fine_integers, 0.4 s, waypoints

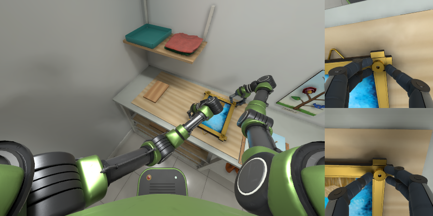R 635 -578 854, -1 -3 -100, -43 -90 3, 23, tips 0 -20 145, 12 19 147, -12 20 146. L 482 -223 854, -3 -2 -100, 71 71 -4, 24, tips 0 21 146, 12 -20 146, -12 -20 147. Base. Head 0 55. Camera 107 -4 1538, 57 0 -82, 0 -100 0
63540,-57786,85417,30327,-6887,-107,2298,0,-2028,14536,1151,1921,14689,-1152,2040,14633,48197,-22265,85417,-11956,-28854,482,2409,0,2094,14556,1151,-2047,14605,-1152,-2003,14654,0,0,0,17,9608

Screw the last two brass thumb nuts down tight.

63693,-57881,85371,26739,-15939,-291,270,0,-1153,14245,1152,1155,14403,-1151,1448,14434,48237,-22354,85356,-20251,-23605,371,422,0,1212,14379,1152,-1546,14534,-1151,-1317,14564,-4,-1,2,14,9598
